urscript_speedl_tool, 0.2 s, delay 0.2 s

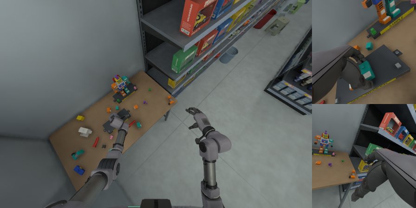R 214 649 184, -29 90 31, -8 -35 93, 96, tips 15 -12 123, 26 105 124, 5 106 125, -16 106 122, -40 102 103. L -350 943 272, 1 100 1, 70 0 -72, 62, tips 15 -8 124, 24 -85 125, 5 -85 125, -12 -42 57, -28 -39 52. Base. Head 0 66. Camera 980, 0 91 41, 100 0 0

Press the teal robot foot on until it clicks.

speedl(in_tool([0.000, 0.000, 0.000, 0.00, 0.00, 0.00]), a=5) # right
rq_move(0) # right
set_thumb([0.000, 0.000, 0.000]) # right
set_index([0.000, 0.000, 0.000]) # right
set_middle([0.000, 0.000, 0.000]) # right
set_ring([0.000, 0.000, 0.000]) # right
set_little([0.000, 0.000, 0.000]) # right
speedl(in_tool([0.005, 0.009, -0.066, 0.00, 0.00, 0.00]), a=5) # left
rq_move(74) # left
set_thumb([0.000, 0.011, 0.000]) # left
set_index([0.002, -0.013, 0.000]) # left
set_middle([0.000, -0.013, 0.000]) # left
set_ring([0.001, 0.003, 0.019]) # left
set_little([0.001, 0.000, 0.007]) # left
set_base([0.000, 0.000, 0.00])
set_head([0.00, 0.00])
